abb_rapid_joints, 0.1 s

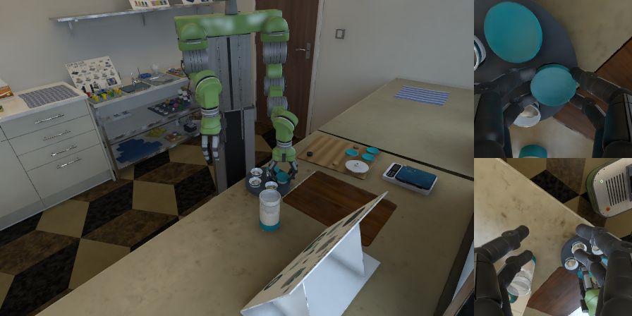R joints 2 14 91 12 106 164 -53, 563 -216 234, -1 0 -100, -92 40 1, 57, tips 18 -37 146, 18 36 147, -18 36 147, -18 -36 147. L joints -16 5 57 46 128 137 32, 548 67 48, 0 0 -100, 38 92 0, 39, tips 19 28 146, 18 -28 145, -18 -28 145, -18 29 145. Torso joints 753. Base. Camera 1434 -332 759, -82 19 -54, 25 97 -5
T_ROB_R: MoveAbsJ [2.3,14.5,91.2,12.2,105.6,164.3,-53.1], vmax, fine, tool0;
T_ROB_R: g_MoveTo 56.7;
T_ROB_R: Set_thumb [18.4,-36.6,146.3];
T_ROB_R: Set_index [18.4,36.1,146.8];
T_ROB_R: Set_middle [-18.4,36.4,146.8];
T_ROB_R: Set_ring [-18.4,-36.1,146.5];
T_ROB_L: MoveAbsJ [-15.6,5.1,56.6,45.9,128.3,137.0,31.5], vmax, fine, tool0;
T_ROB_L: g_MoveTo 39.3;
T_ROB_L: Set_thumb [19.3,27.7,145.6];
T_ROB_L: Set_index [18.4,-27.6,145.5];
T_ROB_L: Set_middle [-18.4,-28.0,145.2];
T_ROB_L: Set_ring [-18.4,28.7,145.4];
Set_torso [753.1];
Set_base [0.0,0.0,0.0];

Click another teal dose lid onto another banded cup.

T_ROB_R: MoveAbsJ [2.3,14.0,91.9,12.1,105.5,164.4,-53.2], vmax, fine, tool0;
T_ROB_R: g_MoveTo 56.8;
T_ROB_R: Set_thumb [18.4,-36.7,146.3];
T_ROB_R: Set_index [18.4,35.9,146.8];
T_ROB_R: Set_middle [-18.4,36.7,146.8];
T_ROB_R: Set_ring [-18.4,-35.9,146.5];
T_ROB_L: MoveAbsJ [-15.6,4.3,59.9,45.1,125.9,140.3,29.1], vmax, fine, tool0;
T_ROB_L: g_MoveTo 24.4;
T_ROB_L: Set_thumb [18.6,1.9,136.2];
T_ROB_L: Set_index [19.4,8.8,130.1];
T_ROB_L: Set_middle [-17.4,8.7,129.1];
T_ROB_L: Set_ring [-17.4,-8.4,130.0];
